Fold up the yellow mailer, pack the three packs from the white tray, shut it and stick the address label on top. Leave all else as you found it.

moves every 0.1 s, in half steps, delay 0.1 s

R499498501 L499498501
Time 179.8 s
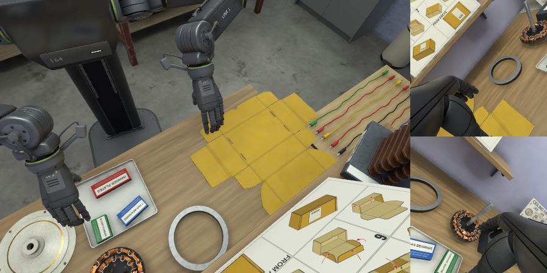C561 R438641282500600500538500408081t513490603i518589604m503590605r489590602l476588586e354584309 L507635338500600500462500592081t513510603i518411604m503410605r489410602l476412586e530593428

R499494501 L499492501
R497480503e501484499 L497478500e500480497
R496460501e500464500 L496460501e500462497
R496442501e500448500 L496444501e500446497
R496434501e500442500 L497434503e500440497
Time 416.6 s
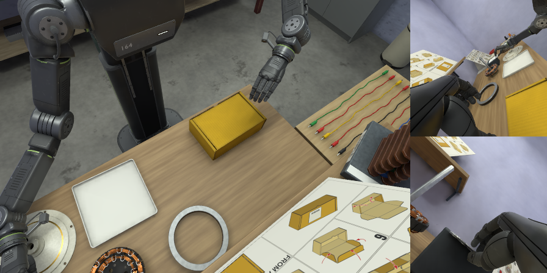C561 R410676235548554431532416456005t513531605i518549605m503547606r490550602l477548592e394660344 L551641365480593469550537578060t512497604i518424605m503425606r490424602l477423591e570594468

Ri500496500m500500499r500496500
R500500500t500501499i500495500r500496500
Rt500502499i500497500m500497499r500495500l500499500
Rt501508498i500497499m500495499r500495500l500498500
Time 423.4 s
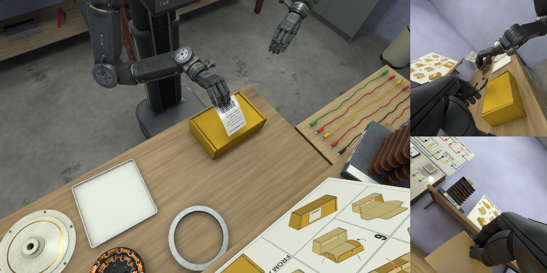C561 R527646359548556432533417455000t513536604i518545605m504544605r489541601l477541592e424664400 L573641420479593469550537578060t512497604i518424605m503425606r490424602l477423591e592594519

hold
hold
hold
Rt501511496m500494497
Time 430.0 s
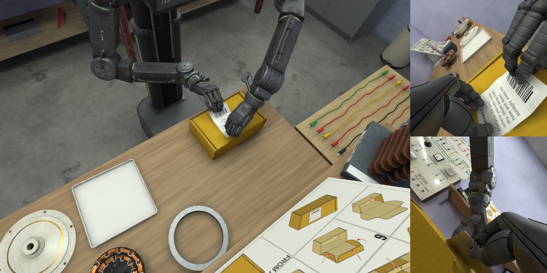C561 R524670369544549425540414468000t513536604i518545605m504544605r489541601l477541592e420665412 L537673352502600496575501566027t512481604i518441605m503441605r490440602l477438592e575602434

Lt500497500i500501500
Lt500503501i500499501
Lt499504501i500498501m500498501
Rt500508497i499494498m500495498 Lt499505501
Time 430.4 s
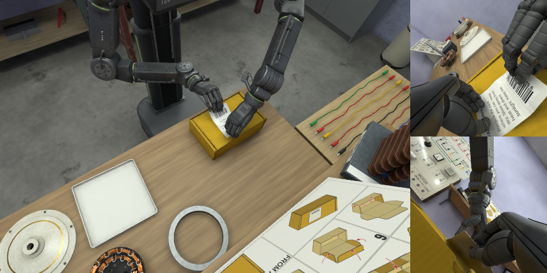C561 R524670369544549425540414467000t513536604i518545605m504544605r489541601l477541592e420665412 L537673352502600496575501566017t513473603i517444604m503443605r490440602l477438592e575603434

R500498500t500503499i500498499m500498499 L503508504t499505501
R500496500t500499500i500501500m500501500l500501500 Lt500505501i500497500
R500494500t500499500i500501500m500502500r500502500l500502500 Lt500505501
R500492500t500498500i500502500m500502500r500503500l500503500 Li500497501
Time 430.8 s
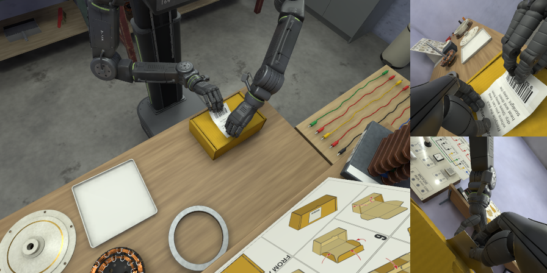C561 R524670369544549425540414467000t513535604i518546605m503544605r489541601l477542592e420665412 L537673352502600496575501566019t513475603i517444604m503442605r490440602l477438592e575603434

R499492502t500497500i500503500m500503500r500504500l500503500
R497490505t500492500i500506500m500506500r500508500l499507500
R494490511t499485499i500512500m500511500r500514501l500512500
R488490519t499480498i500515500m500513500r500517501l499515500 Lt499504501
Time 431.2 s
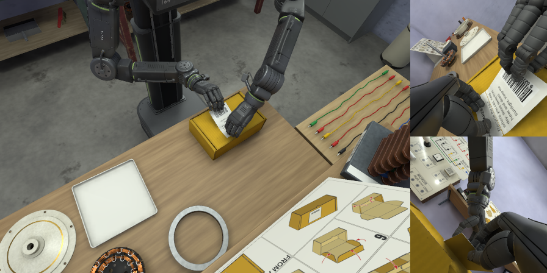C561 R524669369544549425540414468008t514529605i518550605m503549605r489547601l477547592e420665412 L537673352502600496575501566021t513476603i517443605m503442605r490440602l477438592e575603434

R480490530t498482498i500510501m500512501r500513501l500514500
R472490540t498486498l500510500
R465490549m500503500r500503500 Lm500499500
R463494553t497494499 L502508501
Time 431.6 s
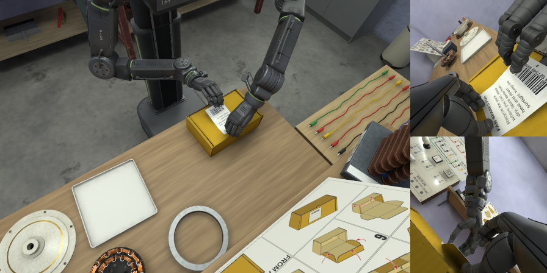C561 R522668373544549425540414468038t514512603i518562606m503562606r489562602l477563592e417665413 L537673353502600496575501566023t516477604i518443605m503441605r490440602l477438592e575602434

R471496541t497497500
R484498521t498501501
Rt499504501
Rt500505500 L502510501
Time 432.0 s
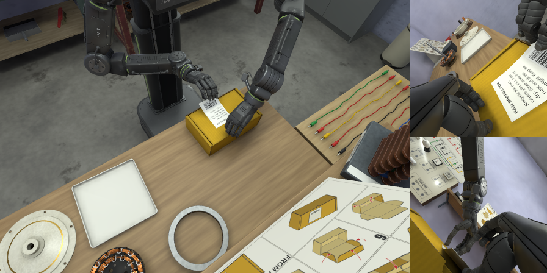C561 R517667379544549425540414468042t511508603i518562606m503562605r489563602l477564592e413664417 L537673353502600496575501566023t514478604i517443605m503441605r490440602l477438592e575603434

Rt501506500
Rt501505500
Rt502505501
R502500501t502504501
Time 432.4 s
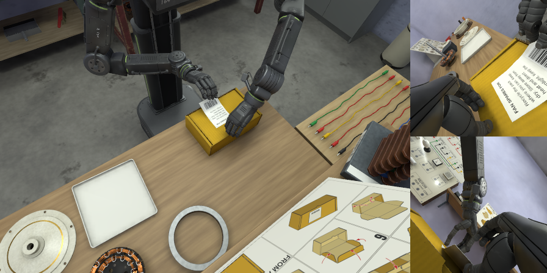C561 R517667379544549425540414468036t511514604i518562606m503562605r489563602l477564592e412664417 L537673353502600496575501566024t515478604i517443605m503441605r490440602l477438592e575603434

hold
L502508501
Rt503502500
hold
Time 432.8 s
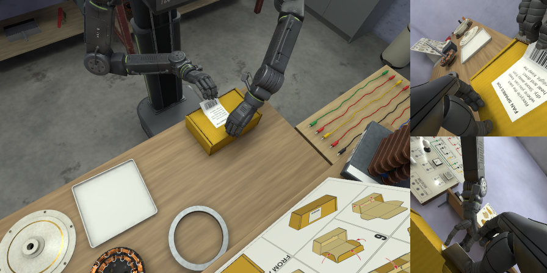C561 R517667379544549425540414468033t511517604i518562606m503562605r489563602l477564592e412664417 L537673353502600496575501566024t515478604i517443605m503441605r490440602l477438592e575603434

R504498497
R506498494t502500500
R509496491t500499500
R510498490t499499500
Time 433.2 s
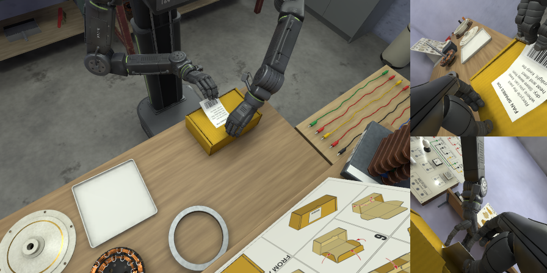C561 R518667379544549425540414468032t514518604i518562606m503562605r489563602l477564592e413664417 L537673353502600496575501566024t515478604i517443605m503441605r490440602l477438592e575603434

R509498491t499499500
R506500492
hold
hold
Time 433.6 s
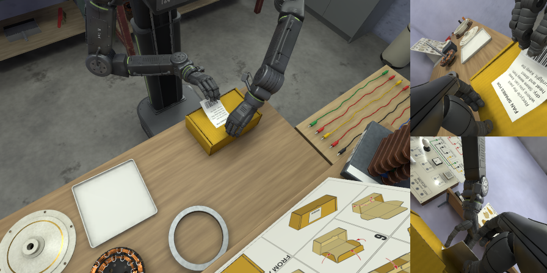C561 R519666377544549425540414468033t513517604i518562606m503562605r489563602l477564592e414665416 L537673353502600496575501566024t515478604i517443605m503441605r490440602l477438592e575603434

hold
hold
R498500504t500505500i500493499m500495500r500495500l500496500
R495502504 L502510501
R494506506r500495500l500496500
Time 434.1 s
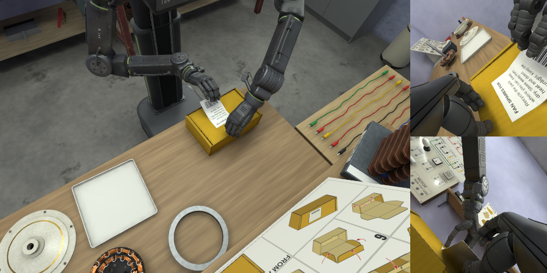C561 R519667377544549425540414468032t513517604i518561606m503561605r489562602l477564592e414665416 L537673353502600496575501566024t515478604i517443605m503441605r490440602l477438592e575603434

R494506508t500504500i500495500m500495500r500495500l500496500
R494508508t500504500m500495500r500495500l500495500 L502508501
R494506508i500496500r500495500l500495500
R494506508t500504500i500496500m500495500r500495500l500494500 L502510501
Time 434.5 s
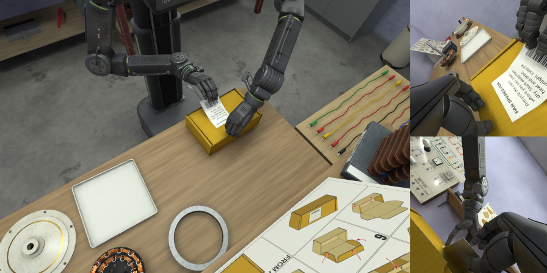C561 R518667378544549425540414468019t513523604i518553605m503555605r489555602l477558592e413664417 L537673353502600496575501566024t515478604i517443605m503441605r490440602l477438592e575603434

R494506508t499504500i500496500m500495500r500495500l500494500
R494506506t499504500i500496500m500495500r500495500l500494500
R494506506t500504500i500495500m500495500r500495500l500494500 L502508501
R495506504t500505500i500495500m500495500r500494500l500494500
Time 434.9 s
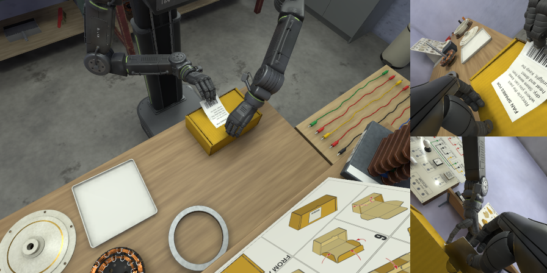C561 R517668379544549425540414468009t513527604i518549605m503549605r489549602l477551592e412664417 L537673353502600496575501566024t515478604i517443605m503441605r490440602l477438592e575603434

Rt500505500i500495500m500495500r500494500l500495500
Rt500505500i500495500m500496500 L502510501
Rt500505500m500497500
Rt500502499i499498499m500499500r500497500l500497500 L502508501
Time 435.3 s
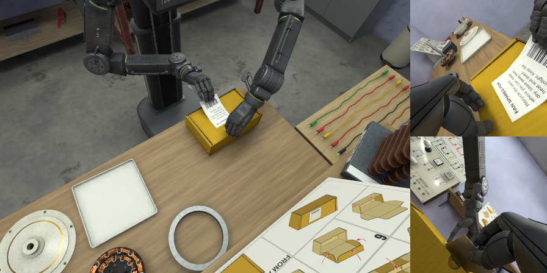C561 R517669380544549425540414468000t513532605i518544606m503543605r489543602l477545592e412664417 L537673353502600496575501566024t515478604i517443605m503441605r490440602l477438592e575603434

Rt501508497i499495498m500498499r500496500l500495500
Rt501514495i499493497m500497498
Rt502517493i499494497m500497498 L502510501
Rt502518493i499494497m500496498
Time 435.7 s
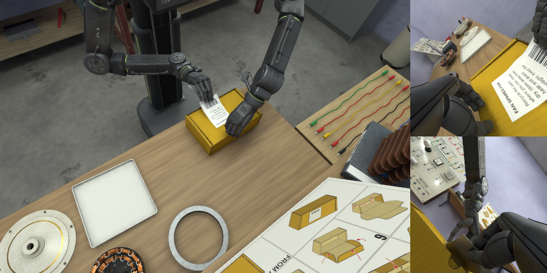C561 R517669380544549425540414467000t513532605i518542605m503542605r489539603l477541592e412664417 L537673353502600496575501566024t515478604i517443605m503441605r490440602l477438592e575603434

Ri499492497 L502508501
Rt501516494
hold
hold
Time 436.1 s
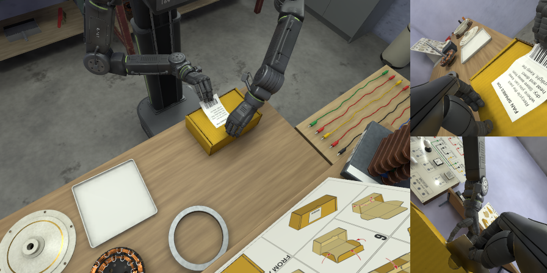C561 R517669380544549425540414467000t513533604i517542605m503541605r489539603l477539592e412664417 L537673353502600496575501566024t515478604i517443605m503441605r490440602l477438592e575603434

R500496500
R501492498
R502488496
R505488496
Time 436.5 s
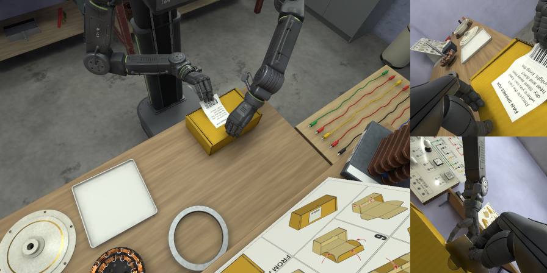C561 R517669379544549425540414468000t513533605i517542605m503541605r489539603l477539592e412664417 L537673353502600496575501566024t515478604i517443605m503441605r490440602l477438592e575603434

R506488494
R506486492 L502510501
R506486492
R506488492
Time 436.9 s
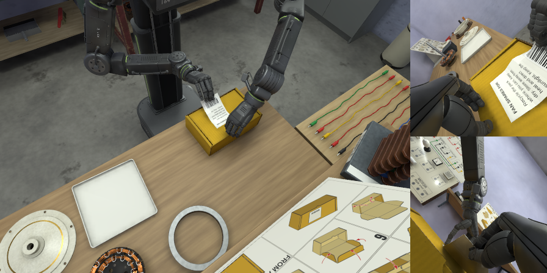C561 R517667379544549425540414467000t513533604i517542605m503541605r489539603l477539592e413664417 L537673352502600496575501566024t514478604i517443605m503441605r490440602l477438592e575603434

R506490492
R507490490
R507490490
R507490490
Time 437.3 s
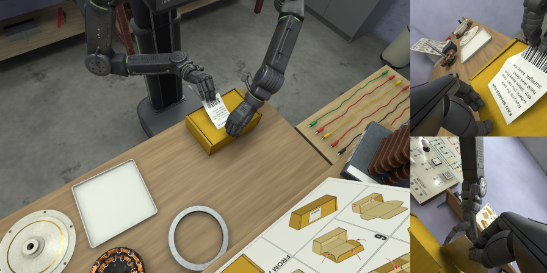C561 R518665377544549425540414468000t513533604i517542605m503541605r489539603l477539592e414664416 L537673352502600496575501566024t514478604i517443605m503441605r490440602l477438592e575603434

R506490492 L502508501
R506488492
R506488492
R506488492
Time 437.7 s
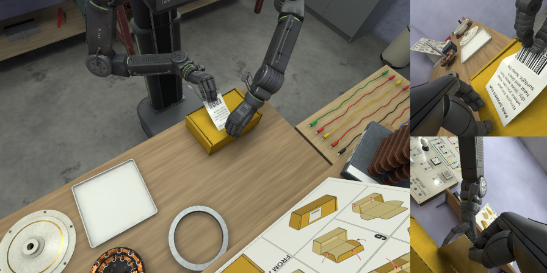C561 R520663376544549425540414468000t513533604i517542605m503541605r489539603l477539592e415665416 L537673352502600496575501566024t514478604i517443605m503441605r490440602l477438592e575603434

R506486494t500516494i500493497m501496498
R504486493
R504486493
R504488493
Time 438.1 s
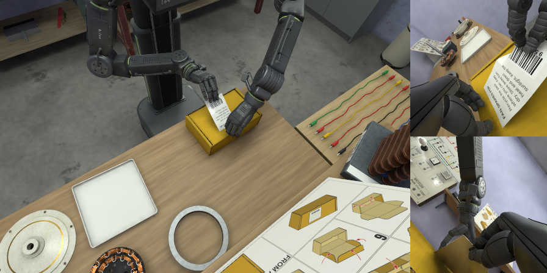C561 R520661374544549425540414468000t513533605i518541605m503542605r489539603l477539592e416665415 L537673352502600496575501566024t514478604i517443605m503441605r490440602l477438592e575603434

R505488496t500516494i499495498
R505486496
R506486494
R505488496
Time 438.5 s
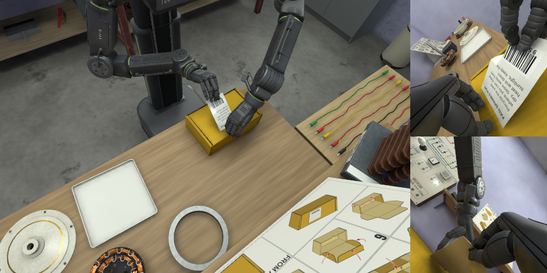C561 R521659373544549425540414467000t512533605i518541605m504542605r489539603l477539592e417665414 L537673352502600496575501566024t514478604i517443605m503441605r490440602l477438592e575603434

hold
hold
R500498500
hold
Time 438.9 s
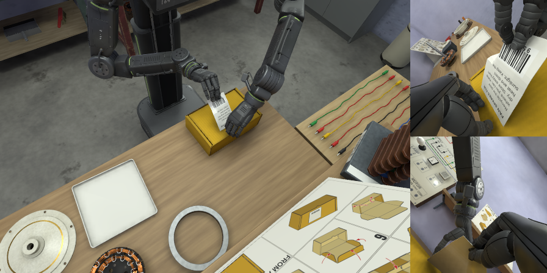C561 R522658373544549425540414468000t512533605i518541605m504542605r489539603l477539592e417665414 L537673352502600496575501566024t514478604i517443605m503441605r490440602l477438592e575603434

hold
R500496500i499496499r501498499 L499494502
R502494501 L499480502
R503492499 L500468500
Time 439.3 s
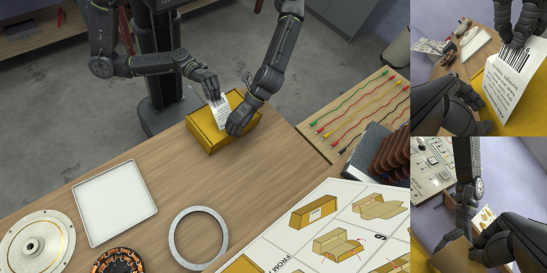C561 R522658373544549425540414468000t512533605i518541605m504542605r489539603l477539592e417665414 L537673353502600496575501566024t514478604i517443605m503441605r490440602l477438592e575603434

R504492497i499492497m500495497r500499499 L503460499498498499500t500502500i500499500m500499500
R508492493 L503460499
R511496488 L504462497
R515500485 L501472498
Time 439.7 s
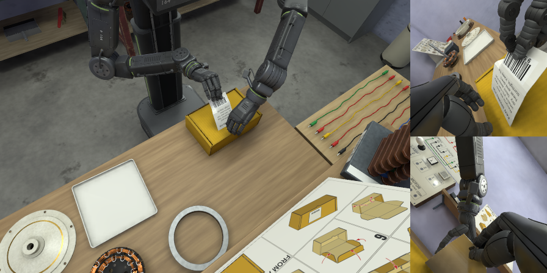C561 R522656372544549425540414468000t513534604i518543606m503542605r490538602l477539592e418665413 L538668352503600496574501567027t513480604i517441606m503440605r490440602l477438592e576599434

R513504484 L501480498
R508512493 L499490502e497488496
R499522502 L497494505e499494497
R491530513e490496502 L493498510e500494500
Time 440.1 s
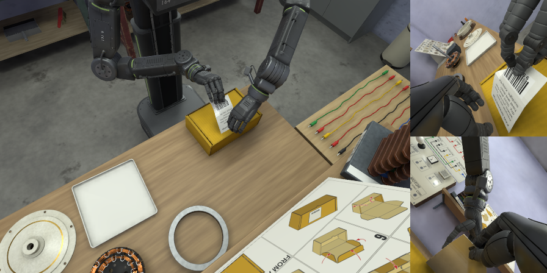C561 R525657369544549425540414467000t513534605i518543606m503542605r489538602l477539592e420665412 L538664351503600496574501567028t513481604i517441606m503440605r490440602l477438592e577597434

R488538519 L490502515e501496498
R487542520 L488504519
R489544517t500514494m501494497r500500501 L486508522
R490542515 L486516522
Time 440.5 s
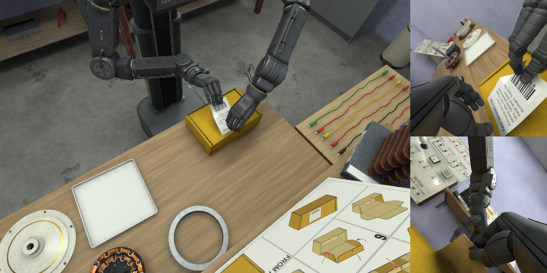C561 R523663371544549425540414467000t513534605i518543606m503542605r489538602l477539592e418665413 L537665353503600496574501567028t513481604i517441606m503440605r490440602l477438592e577595435

R492538511 L487524520
R494526508 L489532517
L491532513
Rr501497498 L493524510
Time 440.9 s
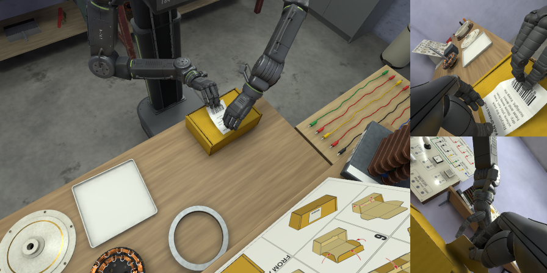C561 R522669373544549425540414468000t513534604i518543606m503542605r489538603l477539592e417664414 L535668356503600496574501567028t513481604i517441605m503440605r490440602l477438592e578596435

hold
hold
hold
hold
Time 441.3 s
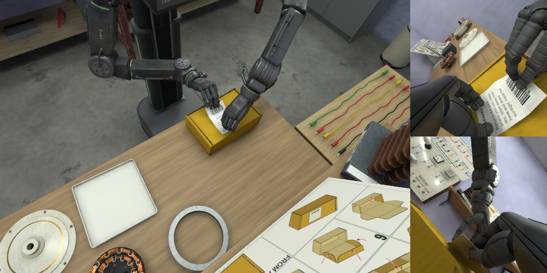C561 R522670373544549425540414468000t513534604i518542606m503541605r490538602l477539592e417664414 L534671357503600496574501567028t513481604i517441605m503440605r490440602l477438592e578598435

L497504501
L496508498
L496510498
L498510499
L497506501
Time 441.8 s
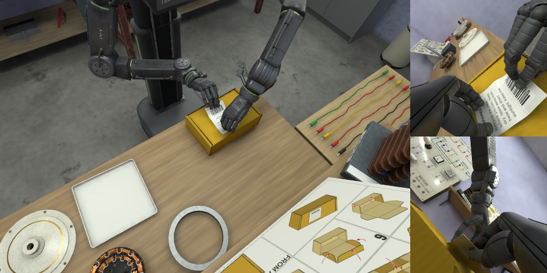C561 R522670373544549425540414468000t513534604i518542606m503541605r490538602l477539592e417664414 L534672357503600496574501567028t513481604i517441605m503440605r490440602l477438592e577599435

hold
hold
hold
L499502502
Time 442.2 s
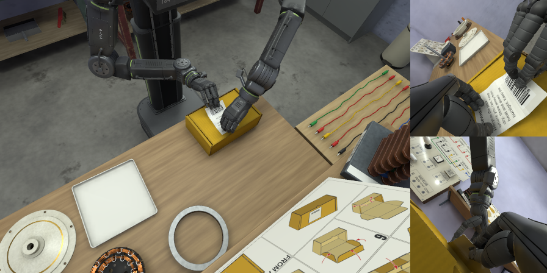C561 R522670373544549425540414468000t513534604i518543606m503541605r490538602l477539592e417664414 L533673356503600496574501567028t513481604i517441605m503440605r490440602l477438592e577599435

L499506502
L499508502i500499500
L499510502
hold
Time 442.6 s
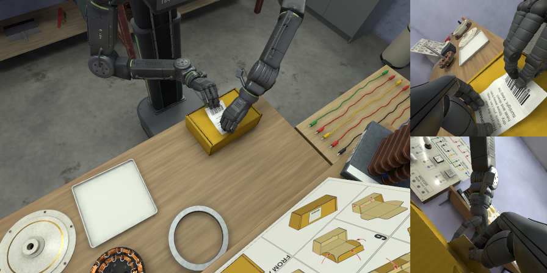C561 R522670373544549425540414468000t513534604i518543606m503541605r490538602l477539592e417664414 L533673356503600496574501567028t513481604i517441605m503440605r490440602l477438592e577599435

hold
Li501498500
hold
hold
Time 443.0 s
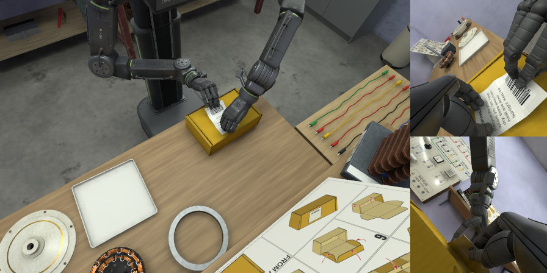C561 R522670373544549425540414468000t513534604i518543606m503541605r490538602l477539592e417664414 L533673356503600496574501567028t513481604i517441605m503440605r490440602l477438592e577600435

Rt500507498i499496499m500498499r500499499
Rt500501500i500501500m500499500r500499500
Rt500499500m500501500r500501500l500501500 Lt500495500i500501500m500501500
Rt500499500i500502501m500502500r500502500l500502500 Lt501490498i499504499m500503499
Rt500498500i500504501m500503500r500503500l500503500 Lt501489498i499505499
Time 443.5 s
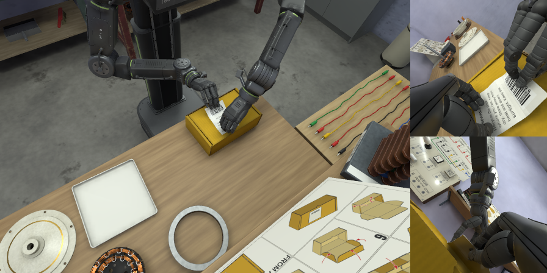C561 R522670373544549425540414468000t513532605i518542606m503541605r489538602l477540592e417664414 L533673356503600496574501567028t513481604i518440605m503440605r490440602l477438592e576599435

Rt500498499i501507501m500504500r500504500l499504500 L499510502
Rt500491499i500511500m500510500r500515502l498513501 Lt500502501i500497501m500498501
Rt500484499i500514499m500514500r499517501l500518500
R500498500t500479498i499514499r500519501l500519500 Lt500505501
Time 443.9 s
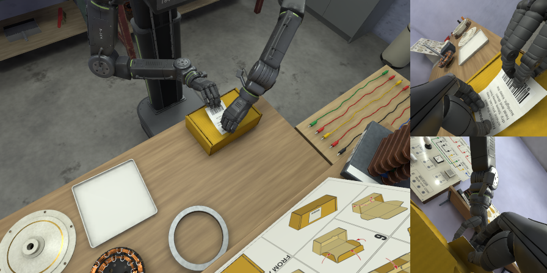C561 R522670373544549425540414468006t513529604i518548606m503546605r489543602l476545592e417664414 L534673357503600496574500567021t513477603i517445604m503442604r490440602l477438592e577599435

Rt499482498m500511500r500511499l501512499 Lt500505501i501496501
Rt498486498r501507499l501507499 Lt499505501
Li500496501
Rt497489500m500502501l500501500 Lt498505501i500496501m500498500
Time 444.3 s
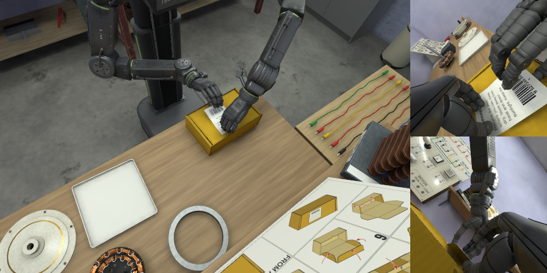C561 R522669373544549425540414468034t514515603i518562605m503560605r489561603l477563592e418664414 L533673356503600496574501567025t514479604i518442605m503441605r490440602l477438592e577599435

R496500503r500501500 Lt498506501i500495501
R496498503
R497496501 Lt498507501m500500501
R497494501 Li501494501m500501500
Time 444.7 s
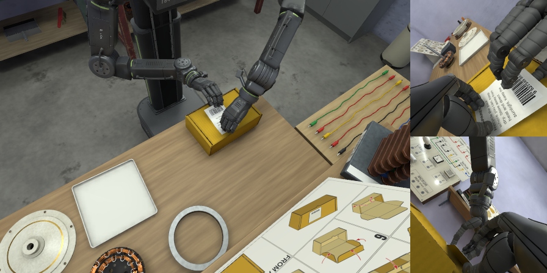C561 R522669373544549425540414468037t513513603i517562605m503562606r490563602l477564592e418664414 L533673356503600496574501567026t513479604i517442605m503439605r490440602l477438592e577599435

R497494501t497493501 Lt498507501
R499494502 Lt498507501
R500494500t499498501 Lt498507501i500495501
R500494500t500501500
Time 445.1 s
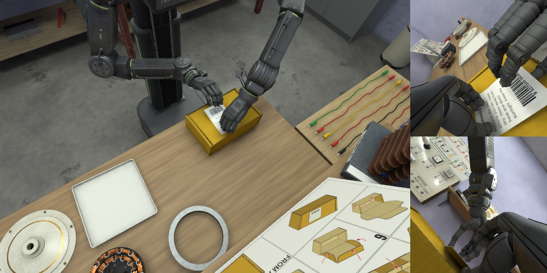C561 R522668373544549425540414467042t511508604i517562605m503562606r490563602l477564592e417664414 L533673356503600496574501567027t513480604i518440605m503440605r490440602l477438592e576600435

R500494500t500503500
Rt501507500 Lt498508501
Rt501508501
hold
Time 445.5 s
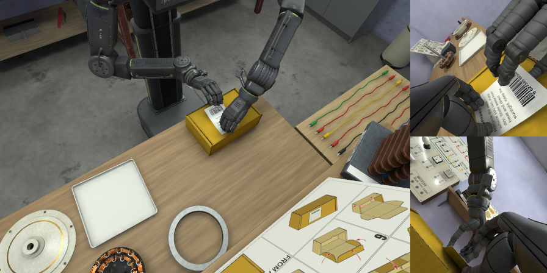C561 R522667373544549425540414467040t511510604i517562605m503562606r490563602l477564592e417664414 L533673356503600496574501567027t512480604i518440605m503440605r490440602l477438592e577600435

Rt501504500
hold
hold
Lt499508501i500496500
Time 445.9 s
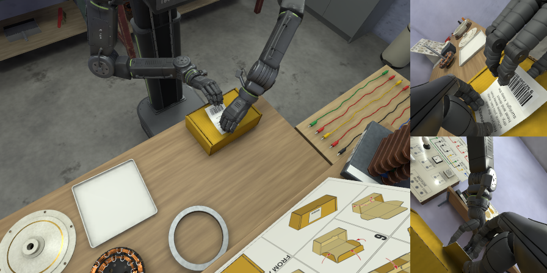C561 R522667373544549425540414468034t512517605i517562605m503562606r490563602l477564592e417664414 L533673356503600496574501567028t512480605i518440606m503440605r490440602l477438592e576600435

R498500504 Lt499509501
R496500507
R494500511
R493502512 Li500499500
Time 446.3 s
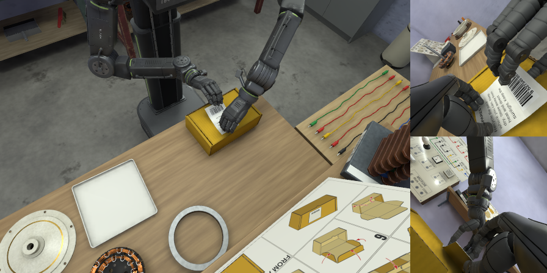C561 R522667373544549425540414468033t513517604i517562605m503562606r490563602l477564592e417664414 L533673356503600496574501567029t513481605i518438605m503440605r490440602l477438592e576600434

R491502513 Li500500501
R491502513 Li500501500
R491500513
R493500514 Lt499508500i500501500
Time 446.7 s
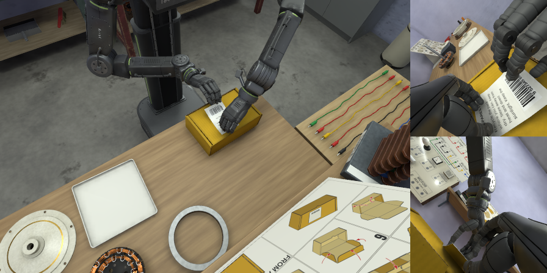C561 R520667375544549425540414467033t513517604i517562605m503562606r490563602l477564592e416664415 L533673356503600496574501567030t512482605i518438606m503440605r490440602l477438592e576599434

R493500514 Li500502500
R493500514
R494500511 Li500502500
R496500507 Lt499505500
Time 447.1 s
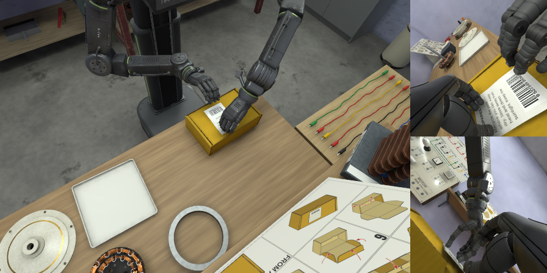C561 R519667377544549425540414467033t513517604i517562605m503562606r490563602l477564592e414664416 L533673356503600496574501567032t512484605i518438606m503440605r490440602l477438592e576600434

Li500503500
Lt499504501
Lt500502501
Li500504500
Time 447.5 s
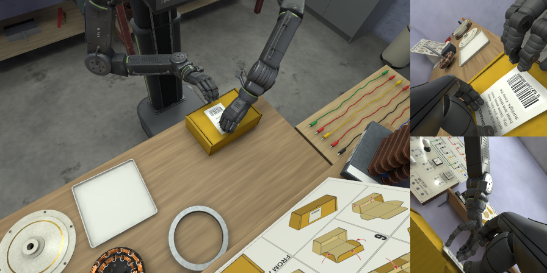C561 R518667378544549425540414467033t513517604i517562605m503562606r490563602l477564592e414664417 L533673356502600495574501567033t512485604i518439606m503440605r490440602l477438592e577600435

R497498505t500502500i500497500m500496500r500497500l500498500 Lt500501500
R483500523t500503500i500498500m500498500r500496500l500497500 Lt500501500i500504499
R470506543502502496500t500508499i500496499m500497499 Lt501500500
R463528557508508489500t500501500i500499500 Lt500499500i500505499
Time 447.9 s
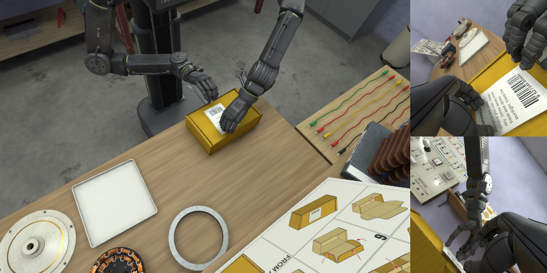C561 R518667379544549425540414467030t513518604i517560605m503560606r490561602l477563592e413664417 L533673356502600496574501567032t512484605i518439606m503440605r490440602l477438592e577600435

R465552558515514481500t500505499i500496499m500497499
R475574543516514479500t500498500i500500501m500500501 Lt500499501i500501500
R489584526512512482500 Li500499500
R503570504e524512506
